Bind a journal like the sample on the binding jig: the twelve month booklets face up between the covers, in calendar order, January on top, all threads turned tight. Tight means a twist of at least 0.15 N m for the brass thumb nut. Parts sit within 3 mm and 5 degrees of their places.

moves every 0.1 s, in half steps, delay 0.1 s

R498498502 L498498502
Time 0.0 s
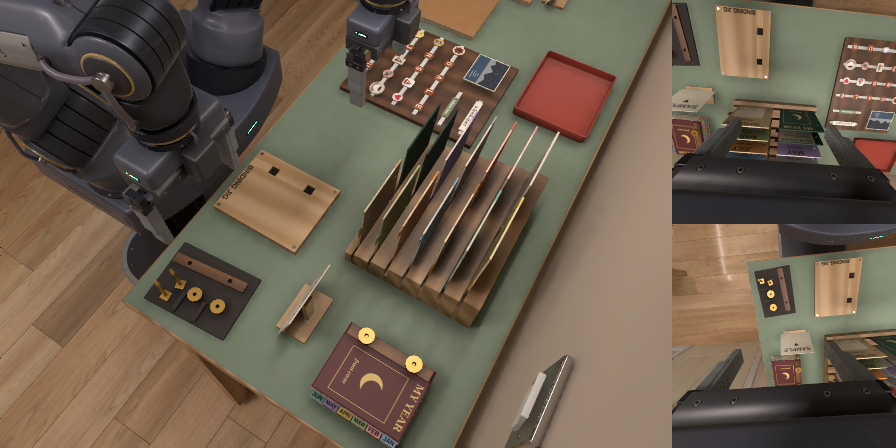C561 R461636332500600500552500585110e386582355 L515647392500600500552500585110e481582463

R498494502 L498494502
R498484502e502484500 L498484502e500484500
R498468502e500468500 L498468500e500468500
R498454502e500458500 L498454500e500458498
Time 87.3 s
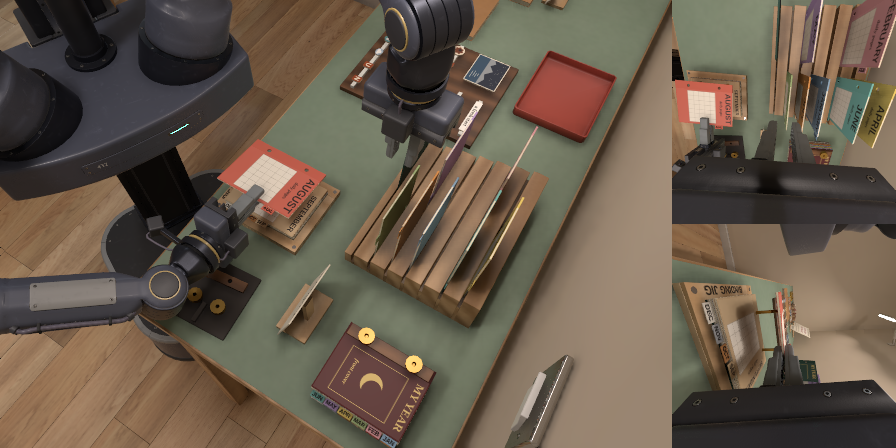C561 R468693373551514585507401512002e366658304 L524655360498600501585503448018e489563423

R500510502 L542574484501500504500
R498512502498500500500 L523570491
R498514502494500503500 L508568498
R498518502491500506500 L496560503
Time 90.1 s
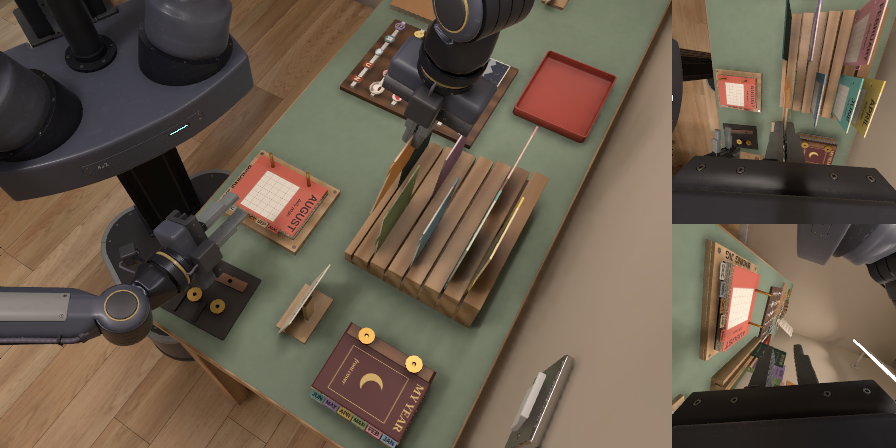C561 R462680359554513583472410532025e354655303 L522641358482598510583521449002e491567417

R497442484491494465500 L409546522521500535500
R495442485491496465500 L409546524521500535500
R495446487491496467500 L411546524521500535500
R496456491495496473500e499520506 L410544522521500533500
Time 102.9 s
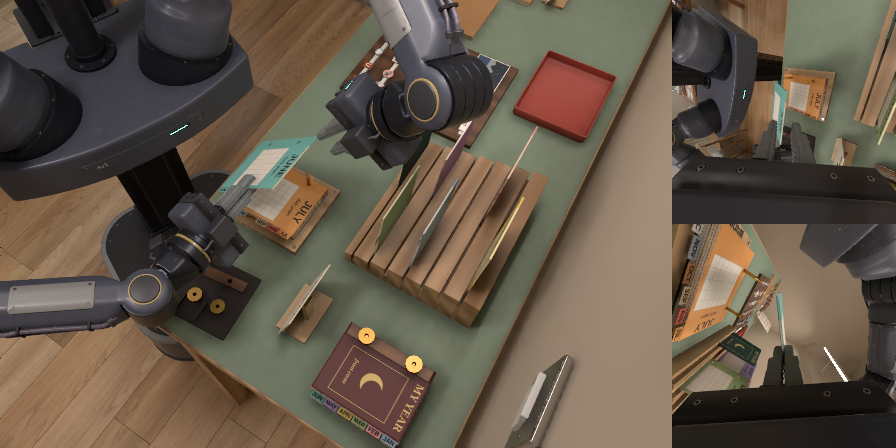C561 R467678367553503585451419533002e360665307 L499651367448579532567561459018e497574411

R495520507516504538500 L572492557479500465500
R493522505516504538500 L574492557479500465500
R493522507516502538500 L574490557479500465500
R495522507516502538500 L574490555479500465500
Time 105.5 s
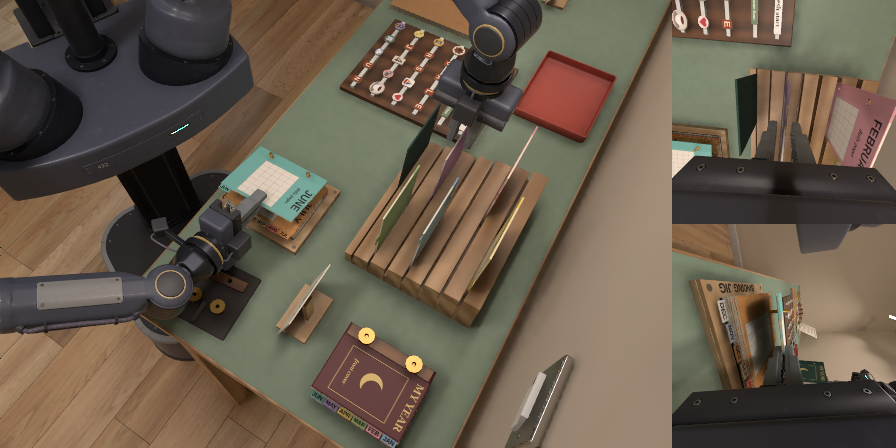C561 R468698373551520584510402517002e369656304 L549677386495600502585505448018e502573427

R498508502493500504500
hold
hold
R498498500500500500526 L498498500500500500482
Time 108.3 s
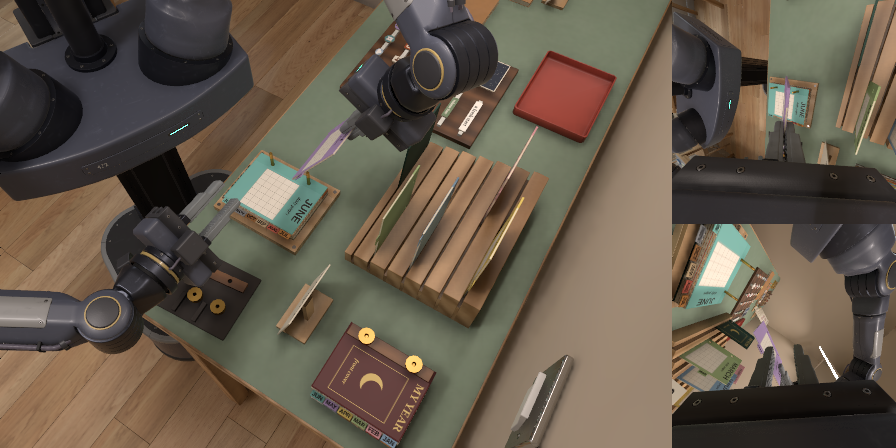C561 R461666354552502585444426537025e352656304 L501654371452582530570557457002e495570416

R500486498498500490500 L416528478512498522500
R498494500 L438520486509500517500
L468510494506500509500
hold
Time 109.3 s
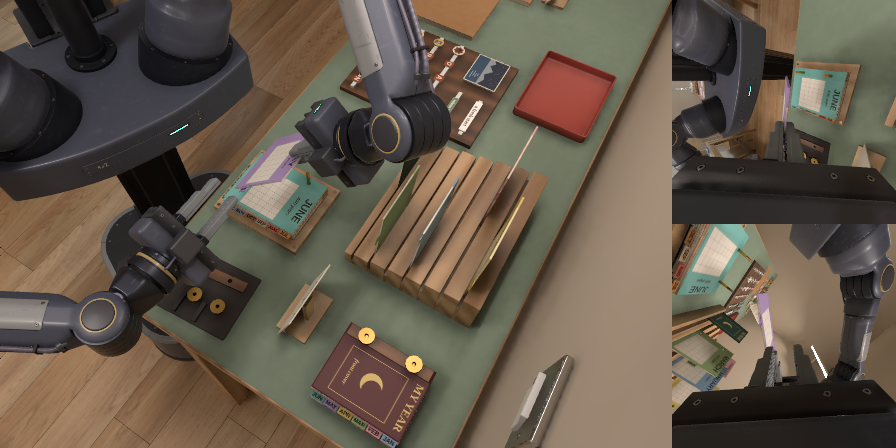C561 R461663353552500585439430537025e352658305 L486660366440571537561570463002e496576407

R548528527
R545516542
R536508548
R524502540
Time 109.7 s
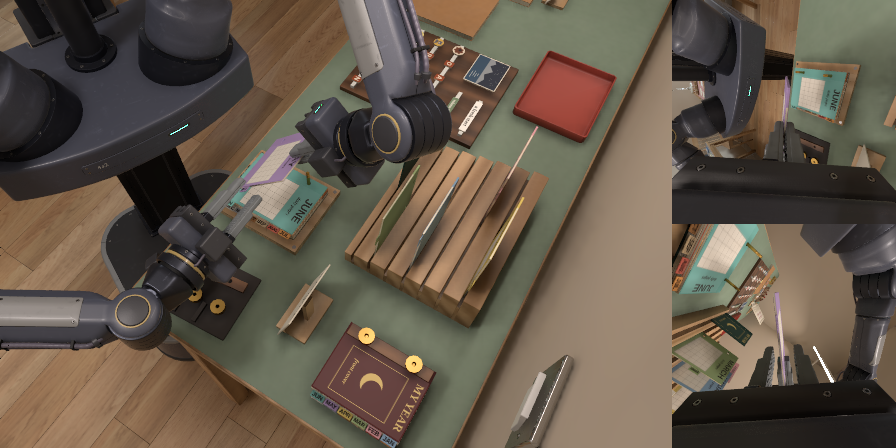C561 R470668358552500585439430537025e361661305 L486660366440571537561570463002e496576407

R513500526
hold
hold
R498498500500500500475
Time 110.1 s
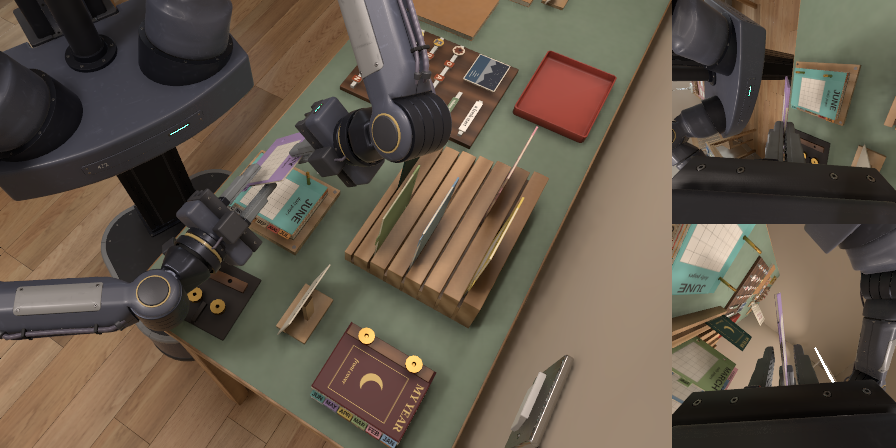C561 R473669364552500585439430537025e365662306 L486660366440571537561570463002e496576407

hold
hold
hold
hold
hold
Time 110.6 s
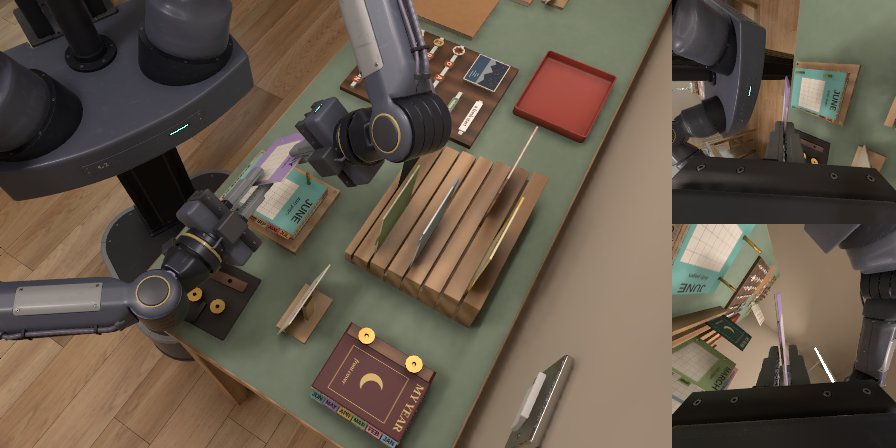C561 R473669364552500585439430537006e365662306 L486660366440571537561570463002e496576407

L500500502500500500516
hold
hold
L498498500
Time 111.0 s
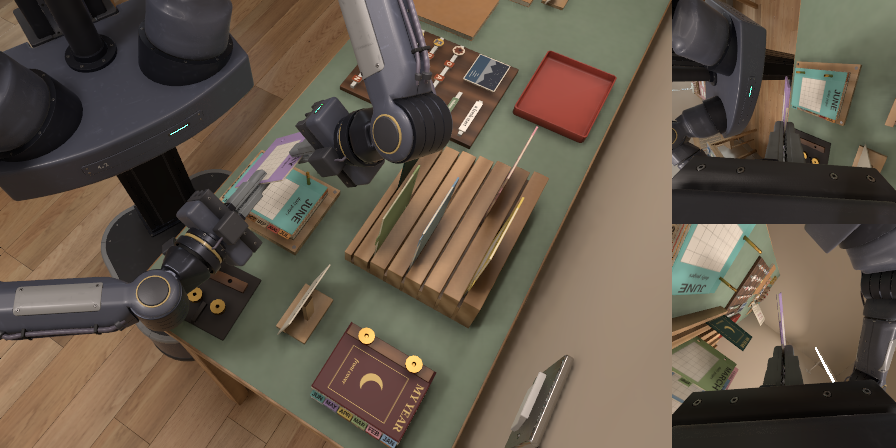C561 R473669364552500585440429537002e365662305 L486660367440571537560571463004e496576407

hold
hold
R494502503 L502496500
R480522514500500502500 L518476490
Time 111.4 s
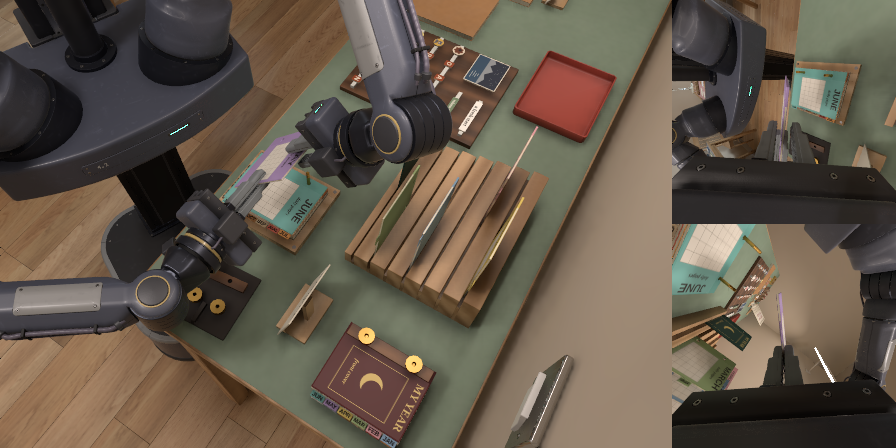C561 R473669364552500585439430537002e365662306 L486659366440571537560571463018e496576407

R464542523501500506500 L537456481498500498500
R469542520507502517500 L554454475492500489500
R482532514512502530500 L565462477486500478500
R492524510513502536500 L564476485482500469500
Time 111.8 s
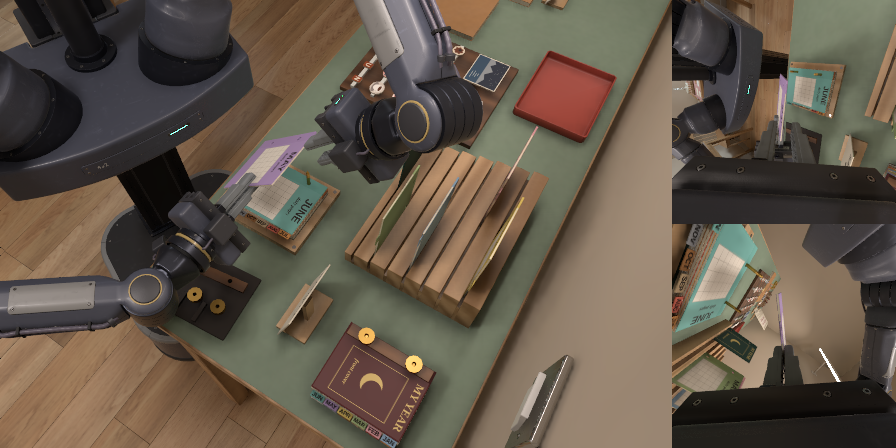C561 R468676367553501585446423535002e360664306 L495652362444575534564566460018e496576407

R495522507513502536500 L561488490479500465500
R495522507516502538500e505486495 L560492492479500465500
R495522505516502538500e507484495 L559492490479500465500
R495522507516504538500 L559490490479500465500
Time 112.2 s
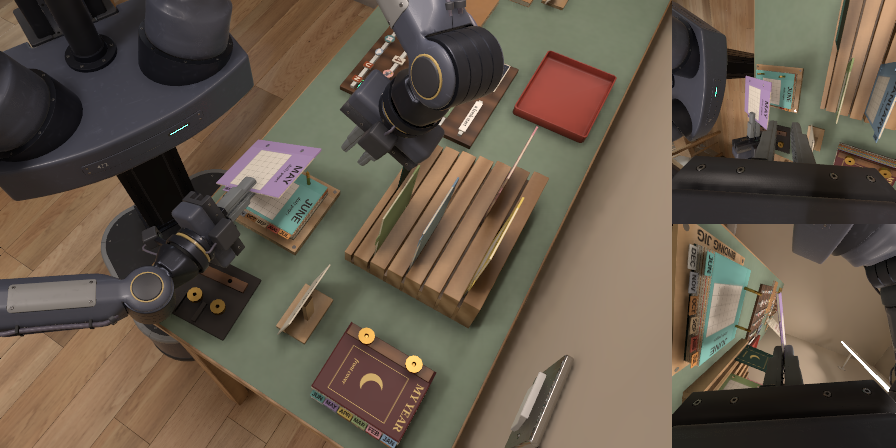C561 R467681368553507585470408526002e361660305 L508649360463590522577543453018e494572411

R495520507516504538500 L559490490477500466500
R493520507516502538500 L560488492479500465500
R493524505513502536500 L560488492479500465500
R495536505509502527500 L549488492482500471500
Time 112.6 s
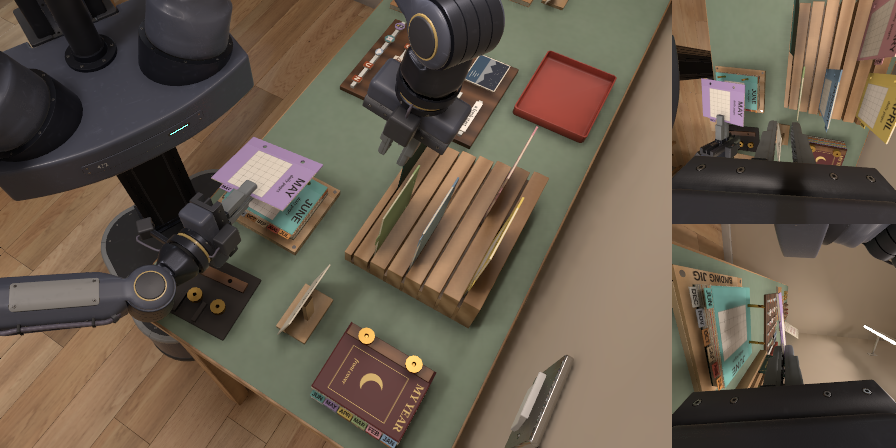C561 R466686369552512585497401516002e362655303 L521647357487599508584515448018e491567417

R497542505507502515500 L534492495488500478500
R498530502 L518496497493500487500
R498510500500500502500
hold
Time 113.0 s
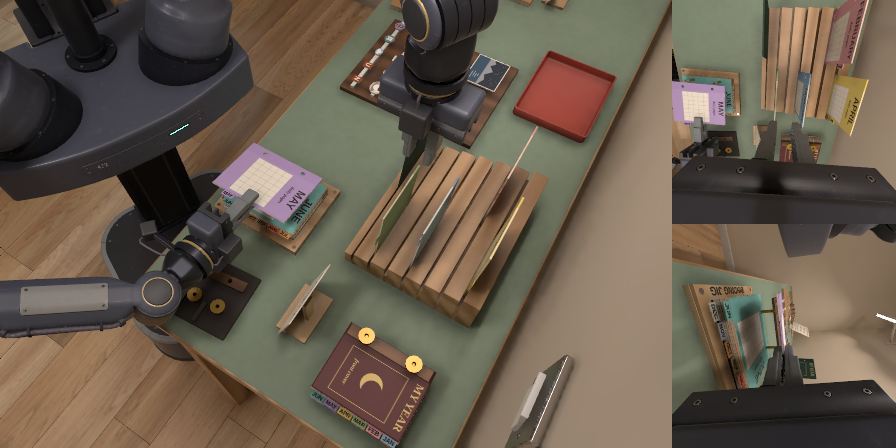C561 R466693370552514584507401512002e364656303 L527646356500600500585500448018e489564421

R498498502
R501500504 L502498502
R504502511 L520504490
R509504517 L542512477
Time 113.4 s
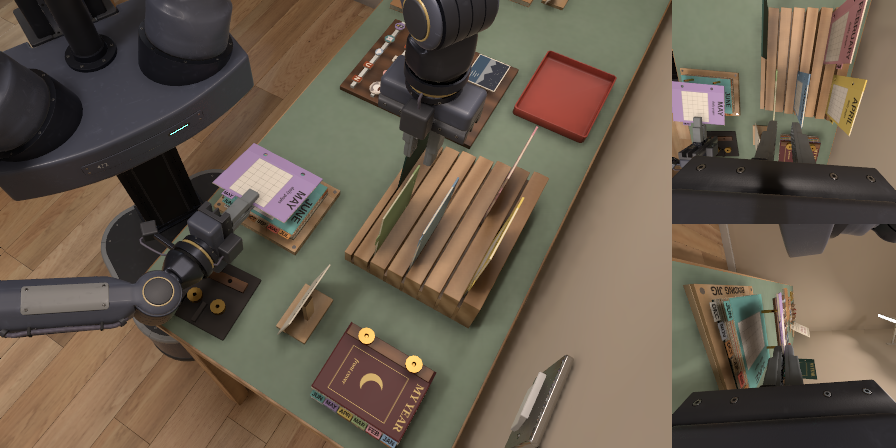C561 R466693370551514585507401512002e365655303 L528646356500600500585500448018e489564421

R509502517 L565520467500500502500
R506502511 L578524460
R501506506 L581524458
R498510502 L581526458500500500500
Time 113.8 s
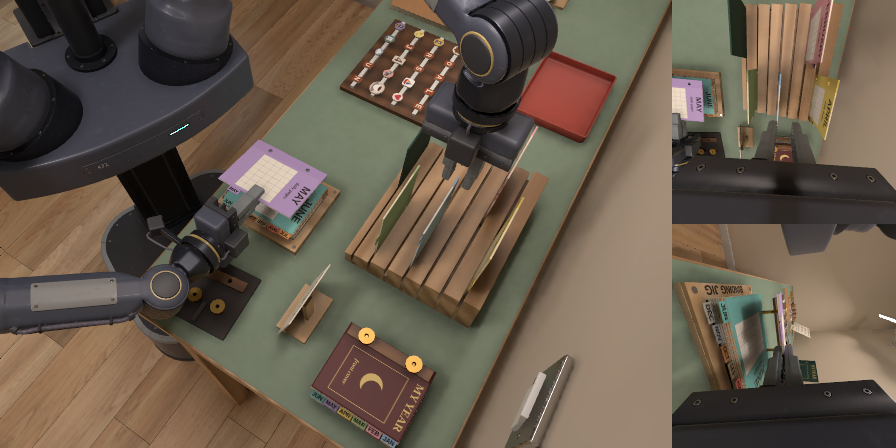C561 R468694373551514585507401513002e367657304 L542651348499600500585501448018e496573412

R498512502498500502500 L574532463
R498514502494500503500 L565542467500500500500
R498514502491498506500 L541554480
R498512502491500506500 L517562491
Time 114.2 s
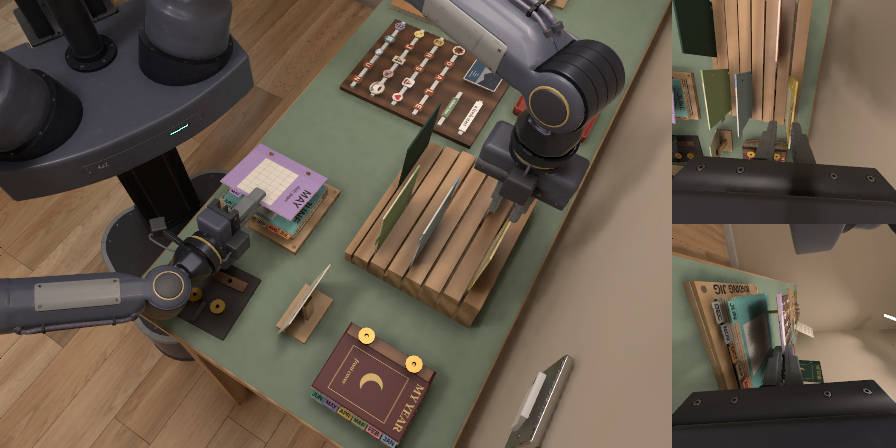C561 R468697373551517584509401515002e368657304 L557658341498600501585502448018e504591399

R499510504489500506500 L502558500
R499510504489500506500 L498546502
L498526502
hold
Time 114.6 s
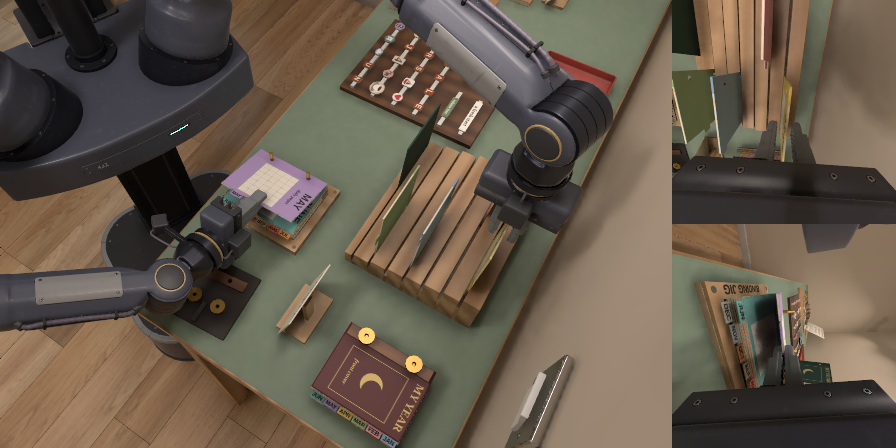C561 R468699373550526583513403522002e370652303 L558670340498600500585502448018e506597397

R498500500 L496498501
R498500500500500500526 L496498501500500500482
hold
hold
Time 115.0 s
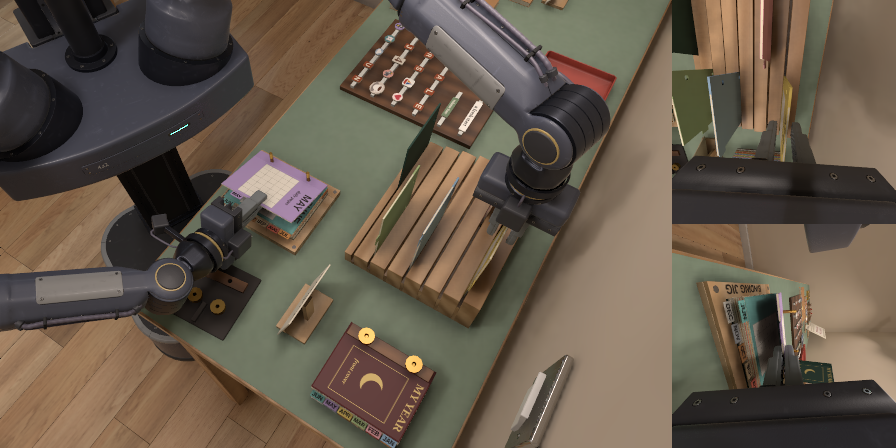C561 R468700373550526583513403522002e371652303 L558670340499600500585501448016e506598397

hold
hold
hold
R498498498 L498492502
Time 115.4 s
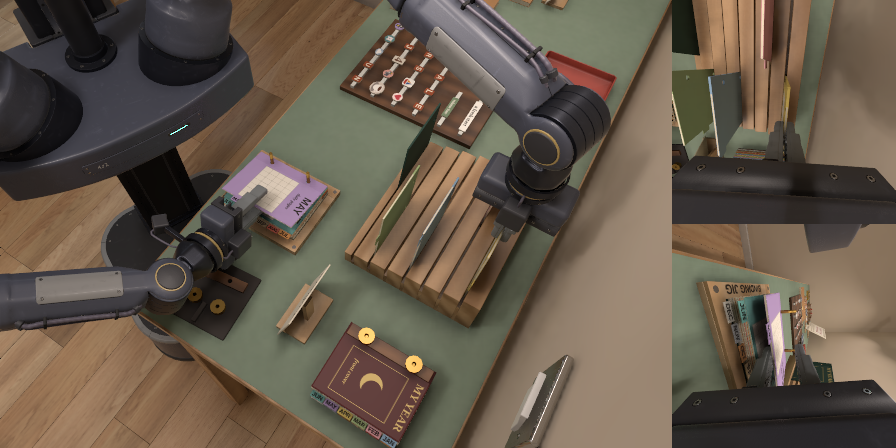C561 R468700373550526583513403522028e371652303 L558670340498600501585502448002e507598397

R486494482 L494466503497500496500
R477488464500500498500 L491434506495500493500
R471478455496500493500 L483404509494500491500
R473468456495498485497 L482390514494500491500
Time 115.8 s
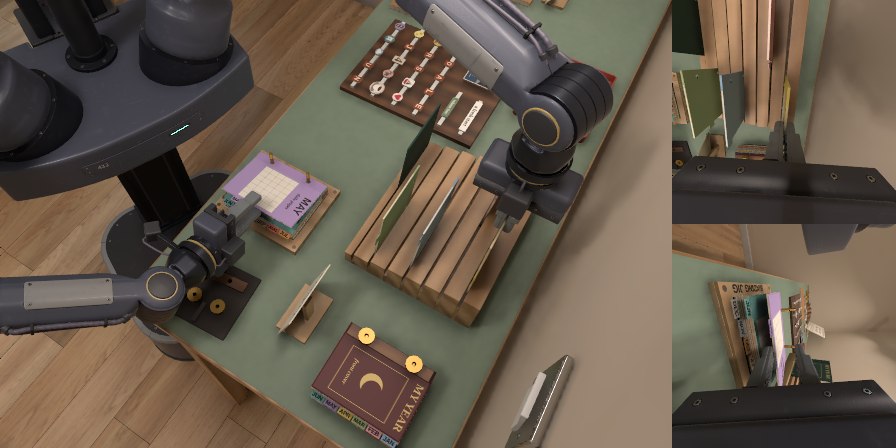C561 R465698368550525583512403522028e368650302 L557662341501600498585498448002e505593399

R484460469493496475497 L480386514494500491500
R494454479492496471500 L474390515496500493500
R497452486492496469500 L451412522502500502500
R497452486494496469500 L425440531509500513500
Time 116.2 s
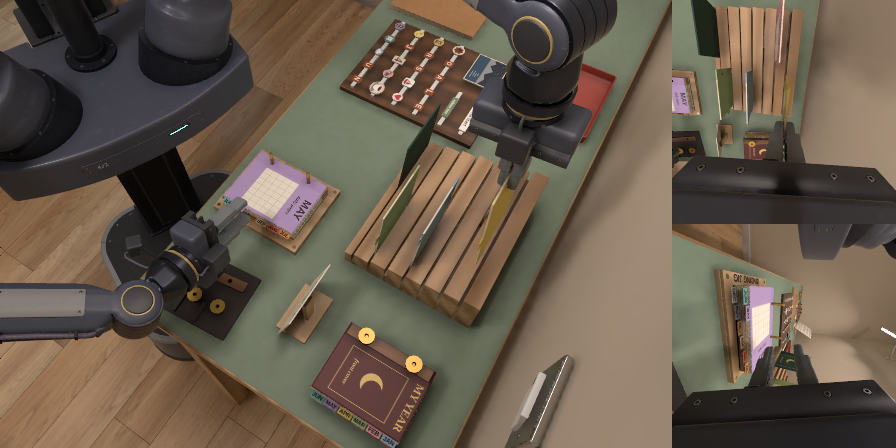C561 R462690362552521583495404527025e360649302 L552639343507600495585492448002e499579406

R497452486494496469500 L405486537515500526500
R497452486492496469500 L399524536518500531500
R497452486492496469500e483518505 L397546537521500535500
R496452489492496469500 L395550537521500537500
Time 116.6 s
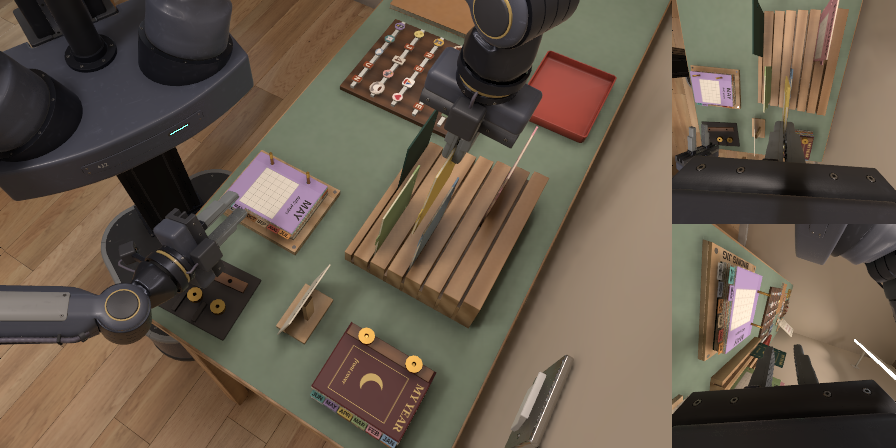C561 R462680359554513583473409532025e355651302 L533638350489599506585512448002e494572411

R495452487494496469500 L397546537521500535500
R496452489494496469500 L397546537521500535500
R497454486492496469500 L398544538521500535500
R498456488492496471500 L398544538521500535500
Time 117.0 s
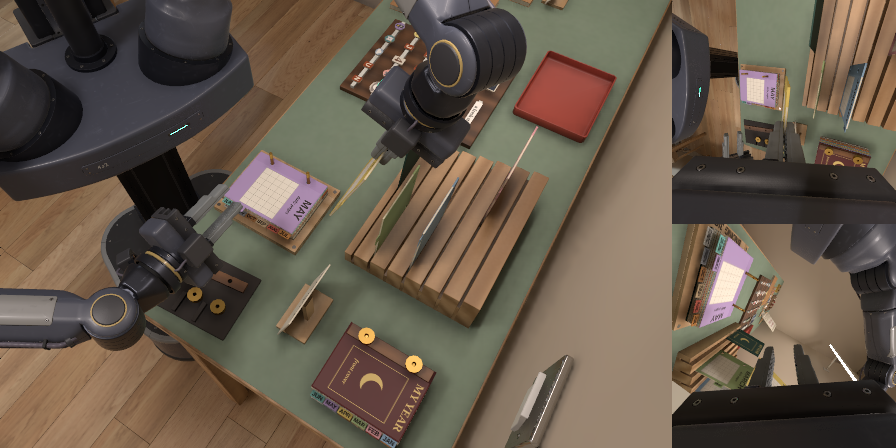C561 R461670356553505584452419535025e353654303 L512648358465592521578540452002e494572411

R496464493495496476500 L397542537521500535500
R497474494497498482500 L403540533521500533500
R499484496 L420534528518500527500
L441524522512500520500
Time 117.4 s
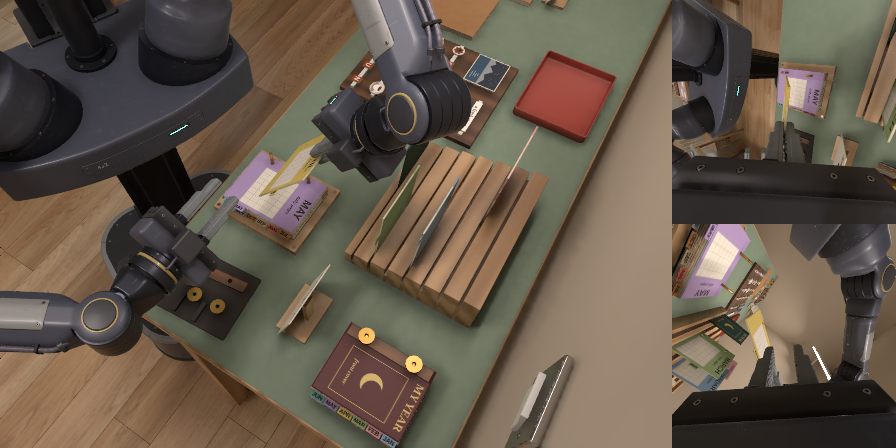C561 R461663354552500585440429537025e352656304 L491657364445577533566564460002e496574409

L466512515507500513500
L489502506
hold
hold
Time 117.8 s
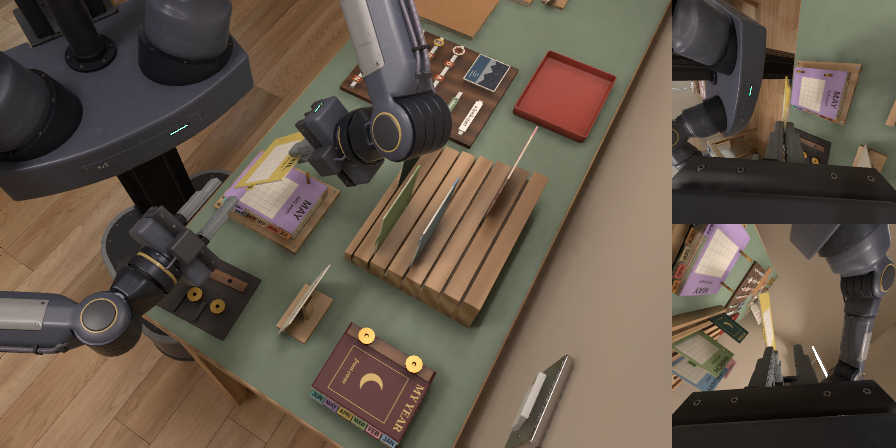C561 R461663353552500585440429537025e352656304 L485659366439571536560571463002e497576408

hold
R517514505
R537528511
R546526528
R545516542
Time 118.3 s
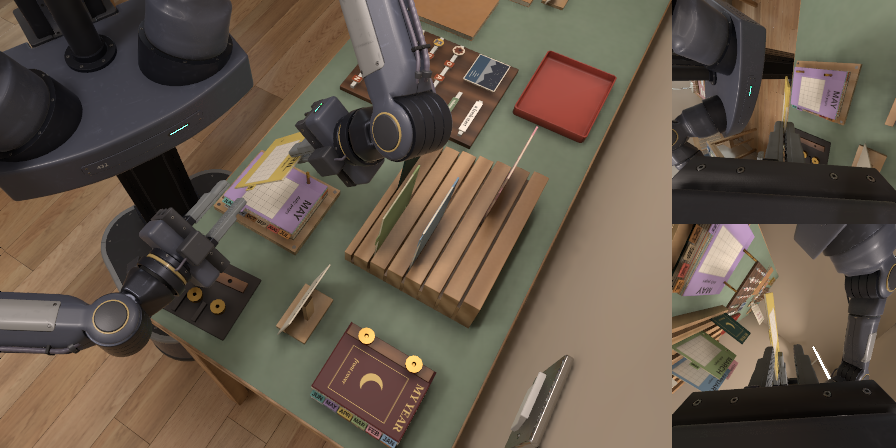C561 R465666354552500585440429537025e356658304 L486659366440571536560571463002e497576408

R538506546
R526502540
R513500524
R502500510
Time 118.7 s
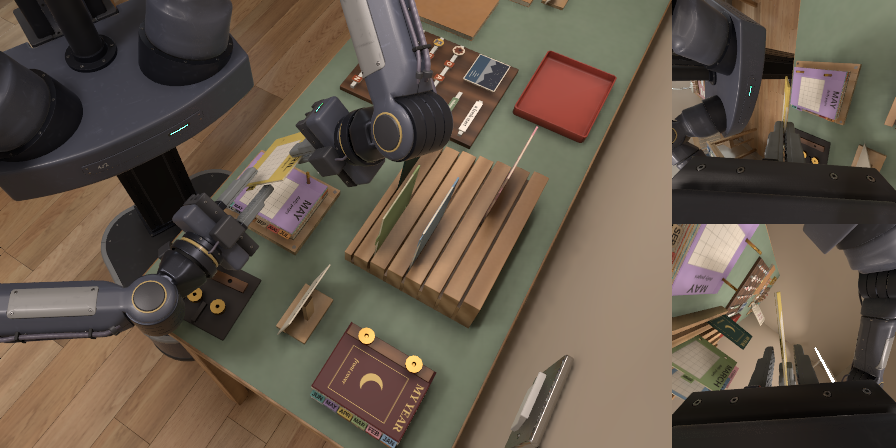C561 R473668363552500585440429537025e365660305 L486659366440571536560571463002e497576408

hold
R498498500500500500475
hold
R498498502
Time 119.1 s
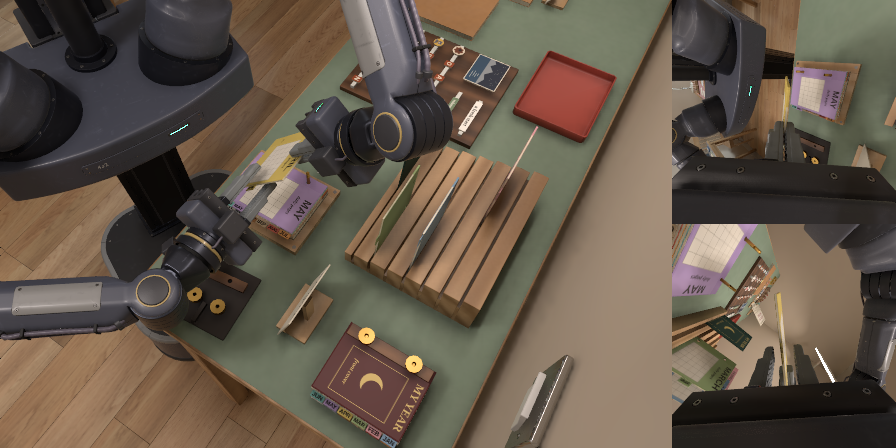C561 R473669364552500585440429537025e365660305 L486659366440571536560571463002e497576408

hold
hold
hold
L500500500500500498516
hold
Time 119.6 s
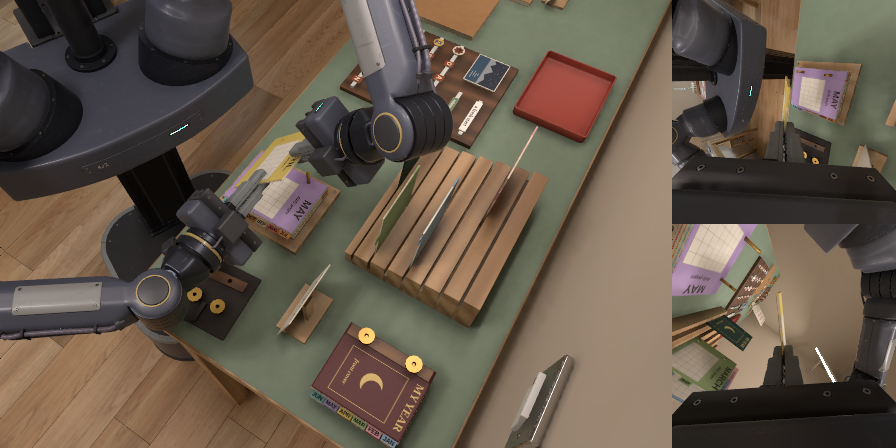C561 R473669364552500585440429537002e365660305 L486659367439571537560571463002e497576407

hold
L498498502
hold
hold
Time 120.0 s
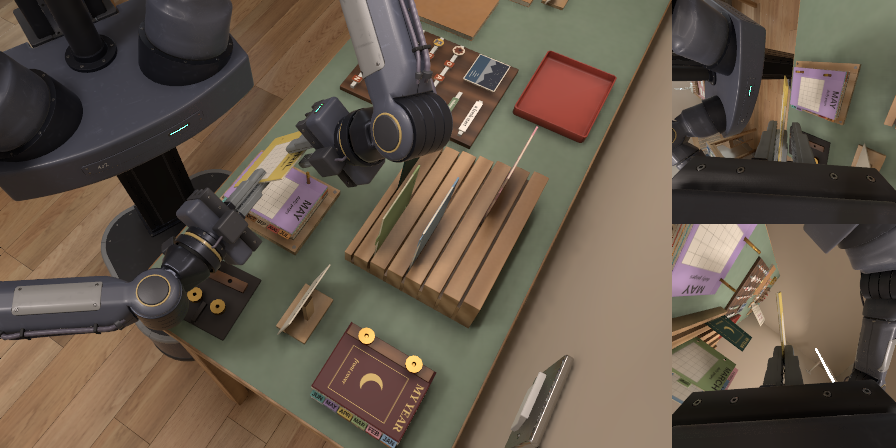C561 R473668364552500585440429537002e365660305 L486659366440571536560570463018e497576407

R496502503 L502496500
R480522512 L518476490
R464542523501500504500e469530510 L537456481500500498500
R468544523507502517500 L545452481494500489500
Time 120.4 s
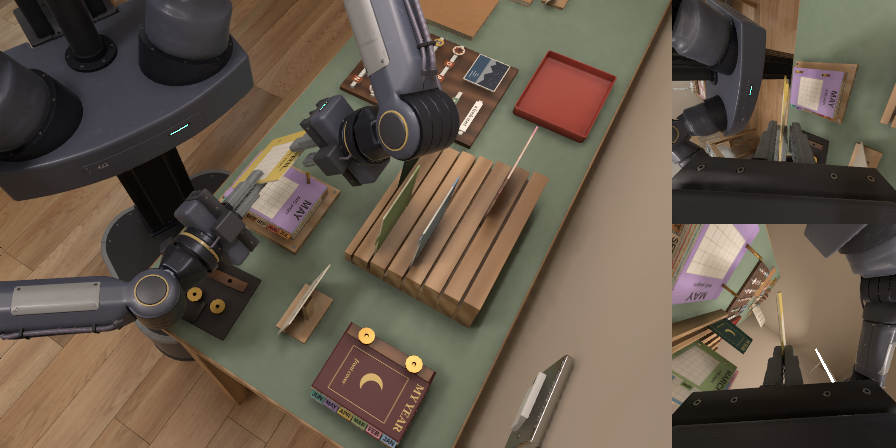C561 R471672365552501585440429537002e364661305 L488656365440571536561570463018e497576407

R482534514512502530500 L543464492486500478500
R491524508515502536500 L537476501480500469500
R493522507516502538500 L530486508479500467500
R495522507516504538500 L527492511479500465500
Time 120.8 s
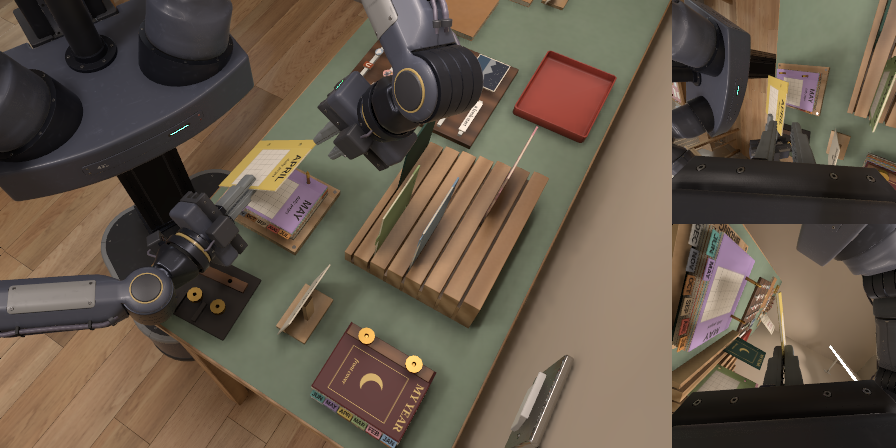C561 R467679368553504585457415531002e360662305 L497650363453584528571555456018e494572411

R495522507514504538500 L529492511479500465500
R495522507516502538500 L529490511479500463500
R495520507515502536500 L529490511479500465500
R495522507516502538500 L529488511479500465500
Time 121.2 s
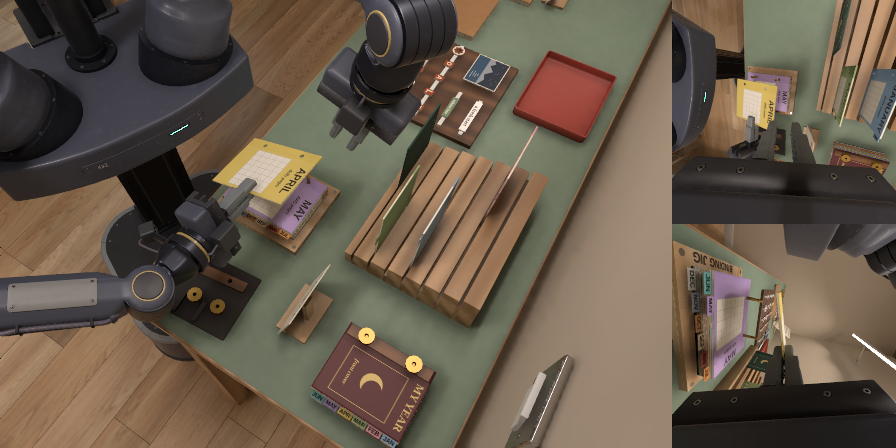C561 R466684369553509585483404521002e362657304 L503648365476596515582528450018e488564422

R493524507513504536500 L526488509479500467500
R495534505511502526500 L522490508482500473500
R496542503507502515500 L516492507488500478500
R498530502504500507500 L509496504494500489500
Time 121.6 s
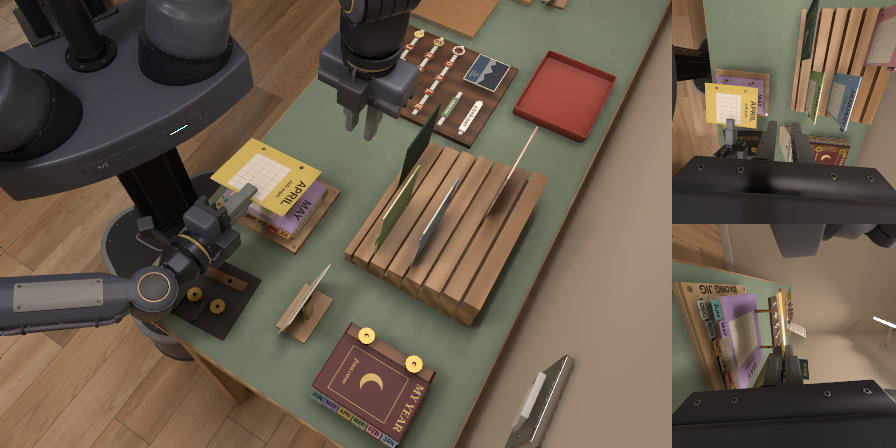C561 R466690370552513585505401513002e364653303 L509646367496600501585504448018e482558432

R498512502
hold
hold
R504502509 L513518495
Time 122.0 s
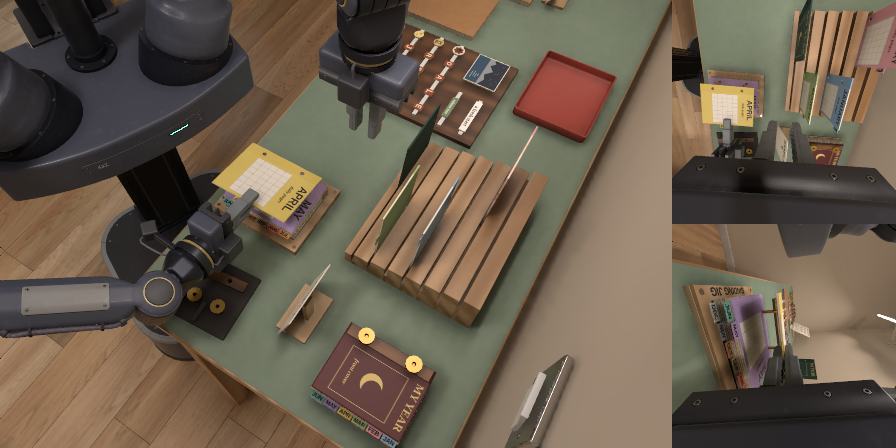C561 R466693370551514585507401512002e365655303 L510646367500600500585500448018e481557434

R509504517 L530540488502500502500
R511504516 L549562480503500504500
R508502509 L555568477503500504500
R503506506 L551574480503500504500e541540439
